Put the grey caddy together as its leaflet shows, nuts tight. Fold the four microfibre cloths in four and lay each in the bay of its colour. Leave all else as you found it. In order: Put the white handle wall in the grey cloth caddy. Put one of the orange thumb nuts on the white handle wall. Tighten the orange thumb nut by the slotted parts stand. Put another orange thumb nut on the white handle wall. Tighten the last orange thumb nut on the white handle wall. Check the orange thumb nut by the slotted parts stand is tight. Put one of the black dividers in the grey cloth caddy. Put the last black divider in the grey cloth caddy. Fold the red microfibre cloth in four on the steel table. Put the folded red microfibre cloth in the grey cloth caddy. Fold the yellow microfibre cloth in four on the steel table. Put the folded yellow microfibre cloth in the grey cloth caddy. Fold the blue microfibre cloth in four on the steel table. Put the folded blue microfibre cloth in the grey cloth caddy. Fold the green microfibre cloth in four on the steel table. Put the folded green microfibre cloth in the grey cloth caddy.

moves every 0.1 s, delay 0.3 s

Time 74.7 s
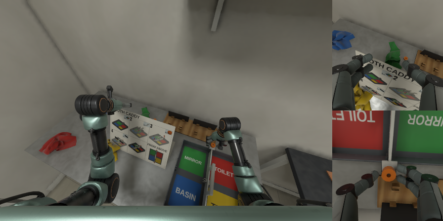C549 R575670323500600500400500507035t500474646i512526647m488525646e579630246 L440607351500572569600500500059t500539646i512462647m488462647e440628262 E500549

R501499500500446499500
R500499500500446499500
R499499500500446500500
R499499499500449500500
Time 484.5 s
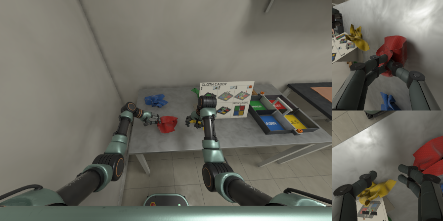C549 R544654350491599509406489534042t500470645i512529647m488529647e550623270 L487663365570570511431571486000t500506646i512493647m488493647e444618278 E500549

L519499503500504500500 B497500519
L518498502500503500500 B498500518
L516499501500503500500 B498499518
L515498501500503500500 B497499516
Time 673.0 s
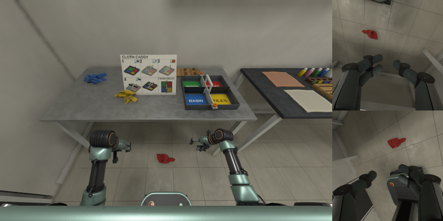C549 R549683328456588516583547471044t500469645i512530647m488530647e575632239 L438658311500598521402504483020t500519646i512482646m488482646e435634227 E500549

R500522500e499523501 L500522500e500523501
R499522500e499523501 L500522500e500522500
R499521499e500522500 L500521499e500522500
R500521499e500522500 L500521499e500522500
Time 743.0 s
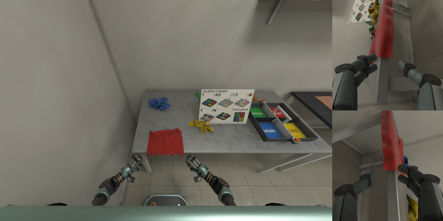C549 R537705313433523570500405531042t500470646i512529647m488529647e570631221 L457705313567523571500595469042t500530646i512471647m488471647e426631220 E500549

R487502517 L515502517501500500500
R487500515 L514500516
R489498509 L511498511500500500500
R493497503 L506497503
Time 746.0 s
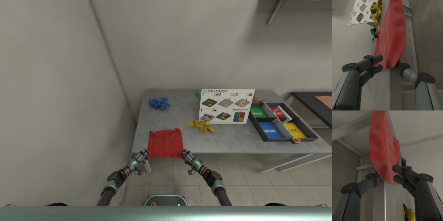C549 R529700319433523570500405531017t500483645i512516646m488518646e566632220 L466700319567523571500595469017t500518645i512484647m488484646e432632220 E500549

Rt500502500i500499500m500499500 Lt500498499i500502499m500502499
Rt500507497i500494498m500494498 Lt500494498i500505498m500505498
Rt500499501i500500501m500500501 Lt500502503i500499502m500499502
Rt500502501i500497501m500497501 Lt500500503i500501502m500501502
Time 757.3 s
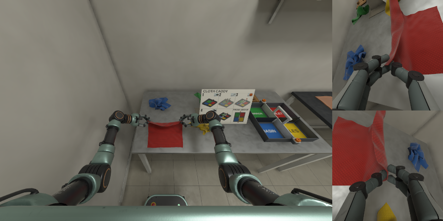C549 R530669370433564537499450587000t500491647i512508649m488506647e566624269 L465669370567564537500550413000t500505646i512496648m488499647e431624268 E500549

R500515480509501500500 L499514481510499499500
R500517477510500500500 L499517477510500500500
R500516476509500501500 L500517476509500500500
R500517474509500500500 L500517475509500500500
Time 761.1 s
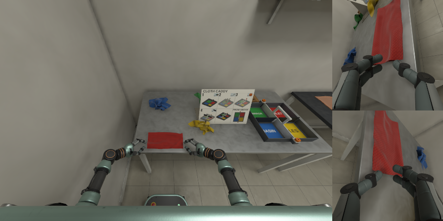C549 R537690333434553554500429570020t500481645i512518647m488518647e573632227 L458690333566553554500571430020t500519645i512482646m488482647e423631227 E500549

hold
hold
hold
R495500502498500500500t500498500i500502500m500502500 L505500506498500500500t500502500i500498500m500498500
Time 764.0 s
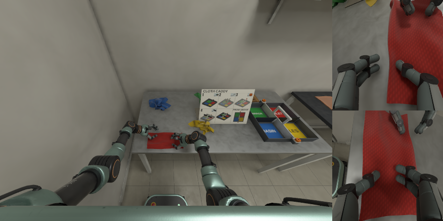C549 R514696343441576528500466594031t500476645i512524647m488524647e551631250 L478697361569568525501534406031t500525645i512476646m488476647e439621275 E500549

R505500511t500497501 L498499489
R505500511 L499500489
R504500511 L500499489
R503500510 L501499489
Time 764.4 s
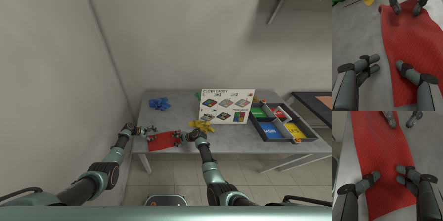C549 R515696347441576528500466594031t500475645i512524647m488524647e553630254 L477697357569568525501534406031t500524645i512476646m488476647e438624270 E500549

R503500511 L501499489t500502501
R502501511 L502499490
R501500511 L502500489
R500500511 L503500489t500501500
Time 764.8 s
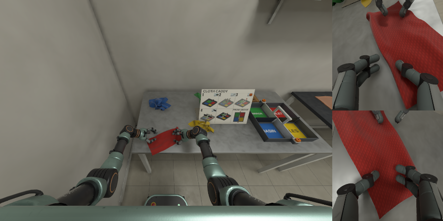C549 R517696351441576528500466594032t500475646i512524647m488524647e554629258 L477697353569568525501534406031t500524645i512476646m488476647e438626266 E500549

R500500511t500499500 L503500489
R499500511 L505500489
R498501511 L505499489
R497500511 L506499490
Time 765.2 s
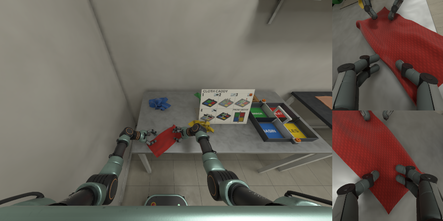C549 R517696356441576528500466594032t500474646i512524647m488524647e554627264 L478697349569568525501534406031t500525646i512476646m488476647e438628261 E500549

R497500511 L506500490
R496500510 L507499491t500502500
R496500510 L508500491
R495500510 L509499492
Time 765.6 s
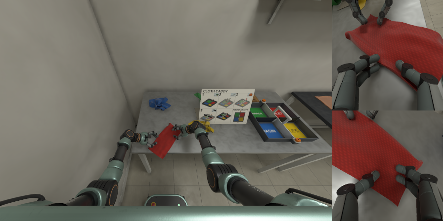C549 R516696362441576528500466594032t500475645i512524647m488524647e554623271 L480697345569568525501534406032t500525645i512476646m488476647e440630255 E500549

R495500510 L509500492
R494500509 L509500492t500502501
R494500508 L509499493
R493500508 L510499493
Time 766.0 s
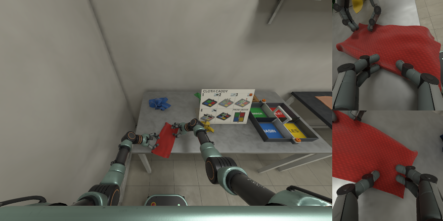C549 R514696366441576528500466594032t500475645i512524647m488524647e553619277 L484697342569568525501534406032t500525645i512476646m488476647e442631252 E500549

R493500508 L510500494
R494500506 L509500495
R495500503 L507500497t500501501
R497500501 L504500498
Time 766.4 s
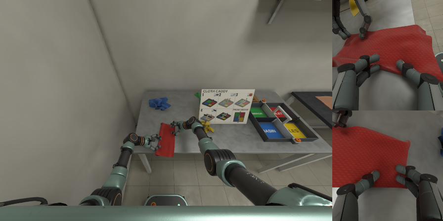C549 R512696370441576528500466594032t500475645i512524647m488524647e552615283 L487696339569568525501534406032t500526646i512476646m488476647e445631249 E500549

hold
hold
Lt500502500
R500499498t500493501i500504500m500504500 L500499499t500505500i500496500m500496500
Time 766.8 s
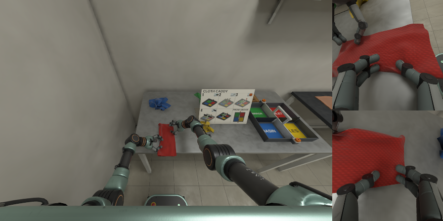C549 R511696371441576528500466594032t500475645i512524647m488524647e552613286 L489696339569568525501534406032t500525646i512476646m488476647e446631248 E500549

R502493498t500491501i500505500m500505500 L499493499t500508500i500495500m500494500
R503486497 L497486499
R505481497t500494500 L496482498t500503500m500497500
R506480494t500501499 L495482497501500500500t500499500
R509486483504499501500t500503499 L492488492505501499500
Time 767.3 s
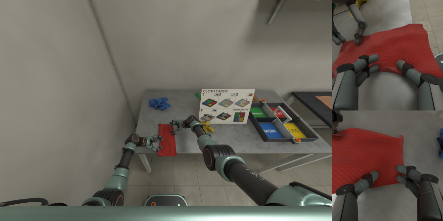C549 R511695371441576528500466594041t500469646i512527647m488527647e552615282 L489695338569568525501534406040t500530646i512473646m488472647e446632247 E500549

R513492470508498503500 L488493488510501499500
R517495459510498504500t500502500 L485496484514501499500m500501500
R519494454512498505500 L483495481516501499500
R520494451512498505500 L481495480516501498500
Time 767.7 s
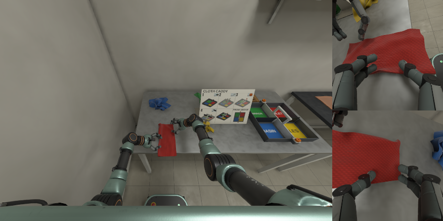C549 R514689366441575530499463593043t500469645i512529647m488529647e553624270 L486690336570566527500538407042t500530646i512471646m488471647e444633241 E500549

R520494452512497505500 L481495481516501498500
R516498454514497505500 L485499482516501498500
R511504455517497504500 L491504480516501499500
R508508455519497504500 L495507479516501499500
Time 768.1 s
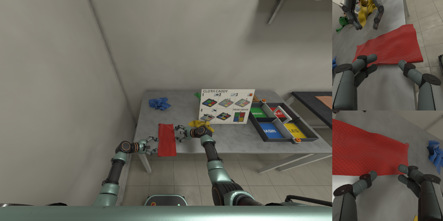C549 R522686349436566539499448586042t500470645i512529647m488529647e560632246 L479687330571558540500557418042t500530646i512471646m488471647e437633228 E500549

R506509456519497504500 L497507478515500499500
R506511455519497503500 L497508478515500499500
R505510456519497503500 L497507478514501500500
R504512462517498502500 L497510481514501500500
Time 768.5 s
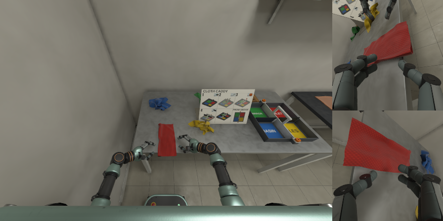C549 R526687331430551550499430571042t500470645i512529647m488529647e567632224 L475689322573546551500574433042t500530646i512471646m488471647e434631218 E500549

R502516473515499501500 L499514484513500500500
R499518484513499501500 L502517487512500500500
R497520487512499500500 L503518488512500500500
R497520487512500500500 L503519489512500500500
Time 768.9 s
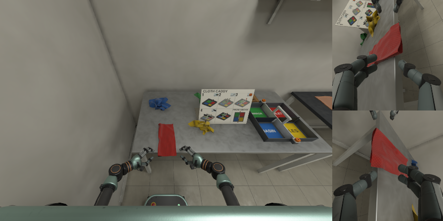C549 R528692316427536559500414552042t500470645i512529647m488529647e568630213 L474693315573535558500586449042t500530646i512471646m488471647e433630213 E500549

R497519486511500500500 L503519488511500500500
R498515489509500500500 L502514490509500500500
R499507494 L501507495
hold
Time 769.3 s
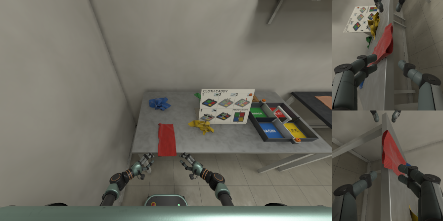C549 R527700310427525563500407536042t500470645i512529647m488529647e566631216 L475700310573525564500593463042t500530646i512471646m488471647e435631215 E500549

hold
hold
R494500506 L504499506
R488500513 L509499513
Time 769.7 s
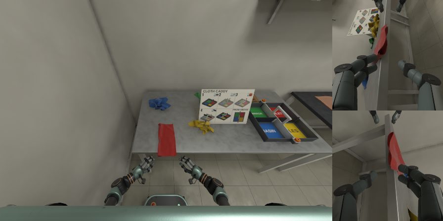C549 R527703308427521565500405531042t500470645i512529647m488529647e566631217 L476703308573521565500595469042t500530646i512471646m488471647e436631217 E500549

R484500518 L512499518
R485500518 L511500517
R485500517 L511499517500500501500
R485499516 L511499516
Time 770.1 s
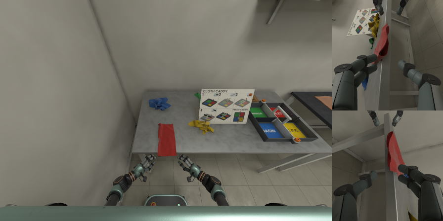C549 R523703312427521565500405531042t500470645i512529647m488529647e563632221 L479703313573521565500595469042t500530646i512471646m488471647e438632221 E500549

R485498515 L513498515
R486497515 L513497513
R490495509 L509494508
R496491502 L503492502
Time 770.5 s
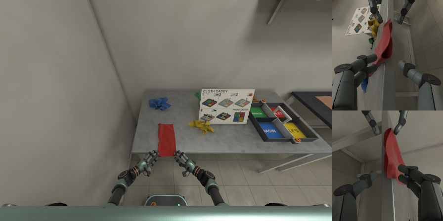C549 R517703319427521565500405531042t500470645i512529647m488529647e559633227 L483703319573521565500595469042t500530646i512471646m488471647e441633226 E500549

R500489498 L500489499
R501489498 L500489497
R500493499 L500493498
hold
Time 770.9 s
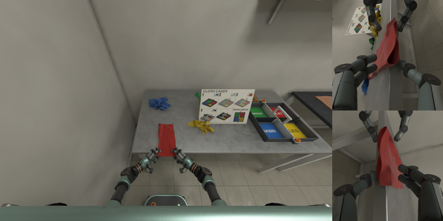C549 R514700321427521565500405531042t500470645i512529647m488529647e558633226 L486700321573522565499595469042t500530646i512471646m488471647e442633225 E500549

hold
hold
R500500499t500503500i500497500m500497500 L500500499t500497500i500503500m500503500
Rt500504499i500497499m500497499 Lt500495499
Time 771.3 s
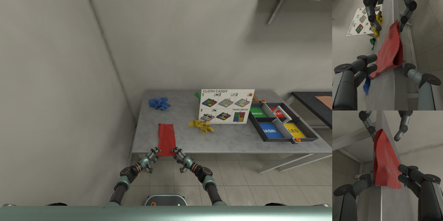C549 R514699321427521565500405531042t500470645i512529647m488529647e558633225 L486698321573522565499595469042t500530646i512471646m488471647e442633224 E500549

R500500499t500503500i500497500m500497500 L500500499m500503500
R500500499t500502500i500498500m500498500 L500500499t500497499m500502499
R500501499t500506499i500495499m500495499 L500501499t500492498i500505499m500506498
Rt500504500i500495500m500495500 Lt500496500i500504500m500505500
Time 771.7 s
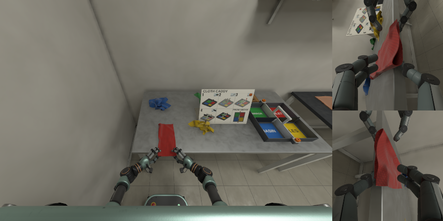C549 R514699321427521565500405531037t500473645i512527646m488527646e558633225 L486699321573522565500595469036t500527646i512473646m488474647e442633224 E500549

R500500499t500504500 L500501499t500497501i500504501
R500500499t500503501i500497501m500496501 Lt500498501i500504501m500503501
R500501499t500504500i500496500m500496500 Lt500497500i500504500m500504500
Rt500504500i500495500m500495500 L500500499t500495500i500506500m500505500
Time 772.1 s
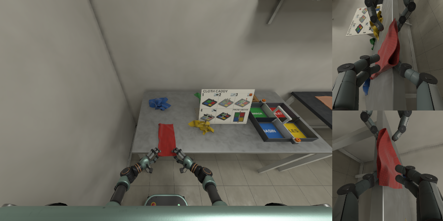C549 R514699321427521565500405531027t500477645i512522646m488522646e558633225 L486699321573522565500595469026t500521645i512477646m488479646e442633225 E500549

Rt500505500i500495500m500495500 Li500506500m500505500
R500500499i500495500m500495500 L500501499t500499500i500501500m500501500
Rt500503499i500498499m500497499 Lt500493498i500506498m500505498
R500500499t500501500i500498500m500498500 Lt500487495i500510496m500510496
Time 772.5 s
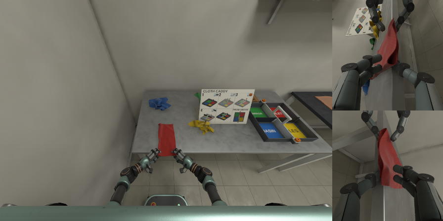C549 R514700321427521565500405531018t500482645i512517646m488517647e558633226 L486700321573522565500595469017t500517645i512483647m488483646e442633225 E500549

Rt500505499i500496499m500496499 Lt500485493i500512495m500513495
Rt500510496i500492497m500492497 Lt500489495i500509497m500510497
Rt500501500i500499500m500499500 Lt500497499i500503499m500502500
Rt500504499i500497500m500497500 Lt500500501i500501501m500499501
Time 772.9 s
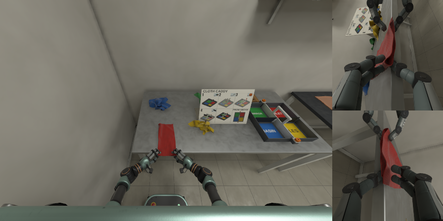C549 R514700321427521565500405531011t500485645i512514646m488514646e558633226 L486700321573522565500595469001t500508642i512490644m488491644e442633225 E500549

Rt500506498i500496499m500495499 Lm500500501
Lt500499500
Rt500503499i500497499m500497499 Li500502499m500502500
R500499500 Lt500498500i500503499
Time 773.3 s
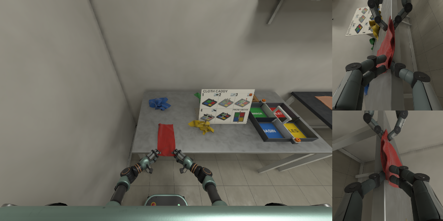C549 R514700321427521565500405531002t500490643i512509645m488509645e558633226 L486700321573522565500595469001t500509643i512490645m488491644e442633225 E500549

Rt500503499
Rt500505498i500496499m500496499
Rt500506498 Lt500497499m500502500
R500499500i500495499 L500498500i500503499
R500492500498500500500t500507497i500494498m500495498 L500492500498500500500
R500483501494500500500t500509496i500493497m500493497 L500484501494500500500m500503499
R500474502491500500500t500511495i500492496m500492496 L499475502491500499500
R501469502489500500500t500507497i500495498m500495498 L499469502489500499500t500496499
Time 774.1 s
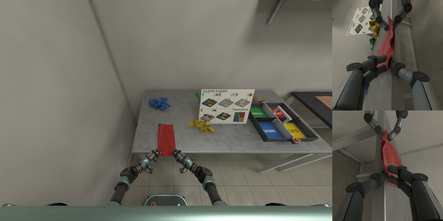C549 R514700321427521565500405531000t500491644i512508645m488508645e558633226 L486700321573522565499595469001t500509644i512491645m488491645e442633225 E500549

R501466502488500500500t500503499i500498499m500498499 L498466502487500500500i500504499
R501465502487500500500 L499466502487500500500m500503499
R500464503486500500500m500497499 L500465503487500499500t500495498i500505499
R500465503487500500500t500504499 L500465502487500499500m500504499
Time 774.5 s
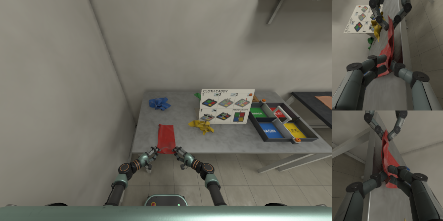C549 R514690322427530561499410544000t500491644i512508645m488507645e558632219 L485690322573530561500590457001t500509644i512490645m488492645e442632219 E500549

R500465503487500500500 L500464503487500499500t500494497i500506498
R500465502487500501500 L500464503487500500500m500505498
R500465503486500501500i500496499 L500465503487500500500t500493497
R500465503487500500500 L500465503487500500500i500506498m500505498
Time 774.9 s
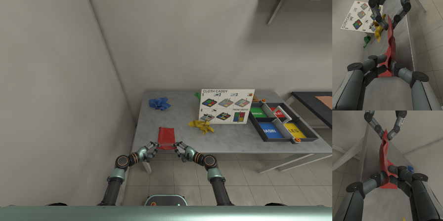C549 R514676323427541554499420559000t500491644i512509645m488508645e557631215 L485676323573541555500580441000t500509644i512491646m488492646e442631214 E500549

R500464503487500500500 L500464503486500499500t500492497m500505498
R499465503487500500500m500496499 L500465503486500499500i500507497
R499464501486500500500t500504498 L500464501487500500500m500506498
R499463499487500500500 L500464499487500500500t500491496i500508497
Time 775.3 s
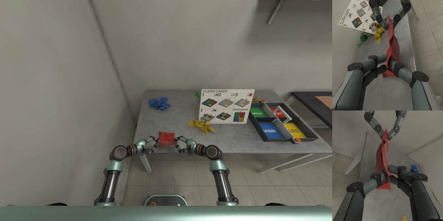C549 R514660324427552545499434575000t500492644i512509646m488508646e557632219 L485660324573551545500566425000t500509644i512491646m488492645e443632218 E500549

R500464497487500501500 L500464497487500500500
R500464496487500501500t500505498 L500464495487500500500m500507497
R500464495487500500500i500495498m500496498 L500464495487501500500t500490495
R500465494487500500500i500496498 L500465495487501500500t500489495i500509496m500508497
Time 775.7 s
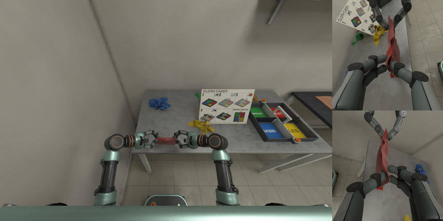C549 R514646324427559535500449586000t500491644i512508646m488507646e556633227 L485646324573559535501551414000t500509645i512491646m488492646e444633227 E500549

R500477486488499500500 L500477486488500499500t500488495i500510496
R500493475489499500500t500506497i500495498m500495498 L500493474489500499500t500488494m500509496
R500510471492500500500t500505498i500496499m500496499 L501510471492501500500
R500520475495500500500 L500519476495501500500t500487494i500511496m500510496
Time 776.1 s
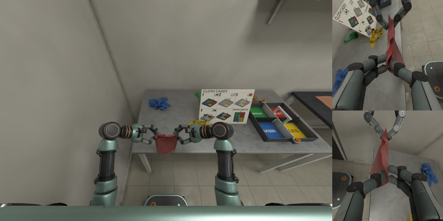C549 R514634321427564524500465594000t500492644i512508646m488507646e555633236 L485633321573564524501535406000t500509645i512491646m488492646e444633236 E500549

R500529486 L500529485497500500500i500511495
R500534494 L500534494t500487493
R500533504499500500500 L500534504t500486493i500512495
R500528512 L500528512m500510495
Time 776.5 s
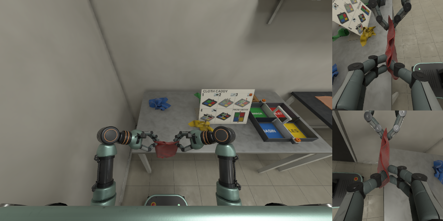C549 R514641312427566518500473596000t500491644i512508646m488507646e555633229 L485640312573565519500527404000t500509645i512491646m488493646e444633229 E500549

R500521522500500500500 L500521522
R500515530 L500515529
R500511535502500500500 L500511535501500500500
R500508535503500500500t500507498i500495498m500495498 L500508535503500500500m500510496
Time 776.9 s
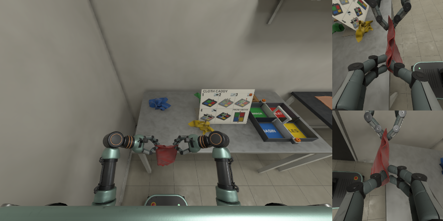C549 R514652315427566517499474597000t500491644i512508646m488507646e556633227 L485652315573566518500526403000t500509645i512492646m488493646e444633227 E500549

R500506535504500500500t500506498 L500506536504500500500
R500504535505500500500t500505498m500496498 L500505535505500500500
R500504535506501500500t500506497m500495498 L500504535506500500500
R500506535506501500500t500508497i500493498m500494498 L500505535506499501500
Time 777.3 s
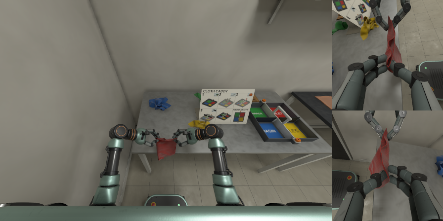C549 R514657331427565519499471596000t500492645i512508646m488507646e557633241 L485657331574565520500529404000t500509645i512492646m488493646e442633241 E500549

R500508535506500499500t500506497i500495498m500495498 L500508535506499501500
R501510534506500499500t500508497i500493498m500494498 L500510534506499500500
R500511534506501500500t500510496i500492497m500492497 L499511533507500500500
R500512533507501500500t500511495i500491496m500491496 L499512533507500500500
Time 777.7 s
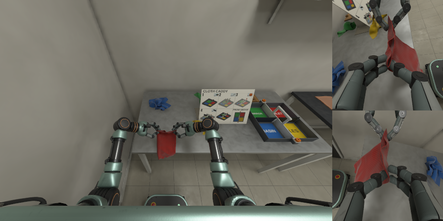C549 R514660346427564524499464593000t500492645i512508646m488507646e557631253 L485660346573563525500536407000t500509645i512492646m488493646e442631252 E500549

R500514533507500500500t500510495 L500514533507500500500
R501517530507500500500t500511495i500490496m500490496 L500516531506499500500
R501515526506501500500t500510495i500492496m500491496 L500515526506499500500
R500512519505501499500t500511495i500491496m500490496 L499512519505499501500
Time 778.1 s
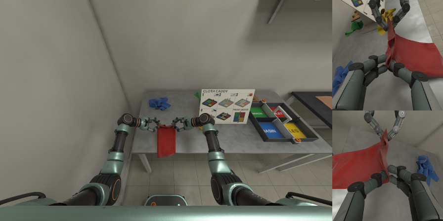C549 R514665360427561530499456590000t500492645i512508646m488507646e558627263 L485665360574561530500545410000t500508645i512492646m488493646e442627263 E500549

R500506511m500491496 L499506510
Rt500506497i500495498m500494498 L500501504
Rm500495498 L500499499
hold
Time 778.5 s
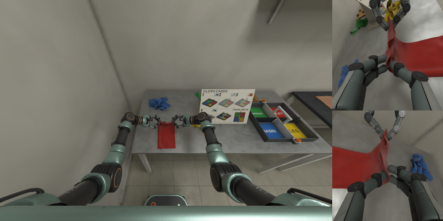C549 R514671369427559534499450586000t500492645i512508646m488507646e558623270 L485671369573559534500550414000t500508645i512492646m488493646e441624270 E500549

hold
L500500498501500500500
R500502496503500501500 L500503495503500500500
R500506493506500501500 L500506490505500500500
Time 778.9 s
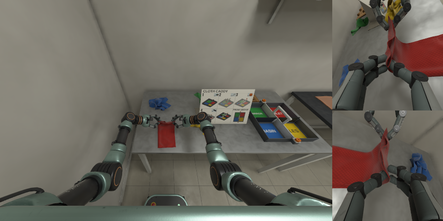C549 R514671370427559534499450586000t500492645i512508646m488507646e558623271 L485671369573559535500550414000t500508645i512492646m488493646e442624270 E500549

R500510489508500500500 L500510485508500500500
R500512487509500500500 L501512482510500500500
R500513482510500500500 L501514479510500500500
R500515479509500500500 L500515477509500500500
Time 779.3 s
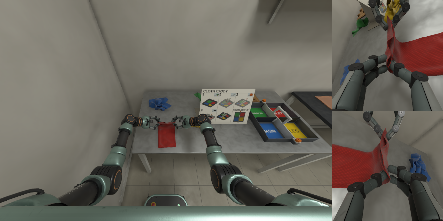C549 R514673367427557538500444583000t500492645i512508646m488507646e558625266 L485673366573557538500556417000t500508645i512492646m488493646e442626265 E500549

R500516476509500500500 L500515475508500500500
R500516474508500501500 L500516473508500500500
R500516473509500501500 L500516474509500499500
R500517474509500500500 L500517475509500499500
